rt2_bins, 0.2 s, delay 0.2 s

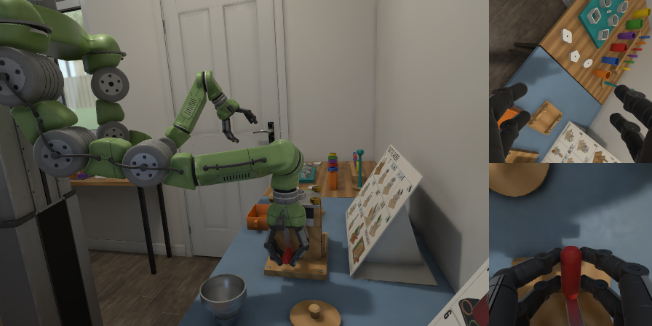R 612 -148 65, -1 0 -100, -97 25 1, 14, tips 18 -14 145, 18 16 146, -18 15 146, -18 -15 146. L 513 430 328, 52 27 -81, 72 38 59, 98, tips 19 57 147, 18 -57 147, -18 -57 147, -18 57 147. Base. Camera 544 -840 466, -3 98 -21, 100 1 -8

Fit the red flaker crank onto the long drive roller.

0 128 128 128 128 128 128 220 128 123 129 128 133 128 128 134 129 128 123 129 128 128 128 128 128 128 57 128 128 128 128 128 128 128 128 128 128 128 128 128 128 128
